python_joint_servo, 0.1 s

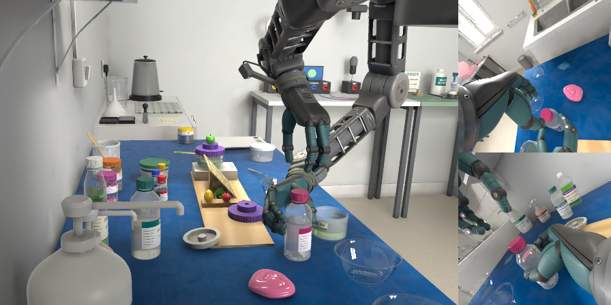R joints -16 15 -33 88 111 -24 -37, 316 56 77, -10 94 -32, 99 11 0, 44, tips 16 16 124, 21 75 125, 4 75 125, -12 73 122. L joints 77 12 -111 103 88 -103 -152, 319 62 199, 0 -1 -100, 38 -92 1, 49, tips 15 -15 124, 24 -79 125, 6 -79 125, -10 -40 66. Torso joints 494. Base. Camera 584 889 433, -15 -96 -25, -99 14 3
right.servo_j([-0.286, 0.258, -0.570, 1.535, 1.936, -0.421, -0.646])
right.gripper.move(0.044)
right.move_thumb(0.016, 0.016, 0.124)
right.move_index(0.021, 0.075, 0.125)
right.move_middle(0.004, 0.075, 0.125)
right.move_ring(-0.012, 0.073, 0.122)
left.servo_j([1.338, 0.215, -1.938, 1.796, 1.536, -1.797, -2.657])
left.gripper.move(0.049)
left.move_thumb(0.015, -0.015, 0.124)
left.move_index(0.024, -0.079, 0.125)
left.move_middle(0.006, -0.079, 0.125)
left.move_ring(-0.010, -0.040, 0.066)
torso.move(0.494)
base.move(0.000, 0.000, 0.000)

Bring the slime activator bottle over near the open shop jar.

right.servo_j([-0.291, 0.254, -0.565, 1.533, 1.939, -0.426, -0.658])
right.gripper.move(0.029)
right.move_thumb(0.016, 0.050, 0.114)
right.move_index(0.021, 0.055, 0.120)
right.move_middle(0.004, 0.064, 0.122)
right.move_ring(-0.012, 0.068, 0.121)
left.servo_j([1.336, 0.214, -1.940, 1.794, 1.534, -1.795, -2.658])
left.gripper.move(0.050)
